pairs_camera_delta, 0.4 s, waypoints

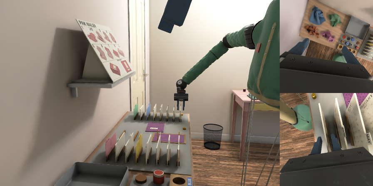R 319 121 1754, -10 92 -38, -98 -2 19, 30. L 38 -91 275, -35 91 21, 5 -20 98, 110. Base. Camera 573, -1 -98 -21

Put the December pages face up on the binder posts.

R: position x=+0 y=+0 z=-1 grip=-30 | L: position x=+0 y=+0 z=+0 rotation rx=+0.1 ry=+0.0 rz=+0.0 | base forward=+0 left=+0 turn_left=+0.0
